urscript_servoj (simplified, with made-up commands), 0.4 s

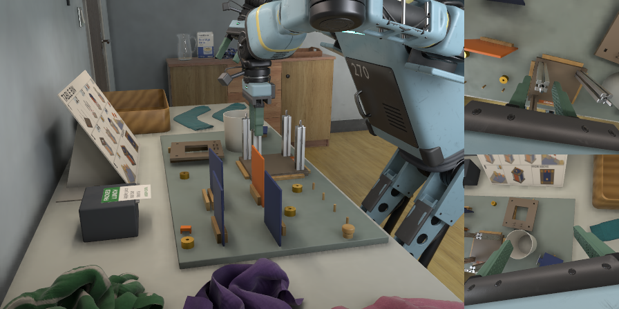R joints 140 79 -98 135 -97 72 -139, 447 -304 291, 54 17 -83, 30 -96 0, 110. L joints 131 22 -112 107 101 -71 81, 445 66 150, 0 0 -100, 0 -100 0, 39. Torso joints 422. Base. Camera 705 1114 449, -17 -93 -32, -98 19 -2
right: servoj([2.4407, 1.3875, -1.7074, 2.3539, -1.6881, 1.2566, -2.4277])
right: rq_move(0)
left: servoj([2.2948, 0.3782, -1.9590, 1.8711, 1.7542, -1.2307, 1.4121])
left: rq_move(164)
set_torso([0.422])
set_base([0.000, 0.000, 0.0000])

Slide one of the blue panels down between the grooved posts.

right: servoj([2.4492, 1.3841, -1.7008, 2.3521, -1.6812, 1.2649, -2.4276])
left: servoj([2.3305, 0.4617, -1.8555, 1.7903, 1.8275, -1.3788, 0.9235])
left: rq_move(190)
set_torso([0.420])
set_base([0.000, 0.000, 0.0001])
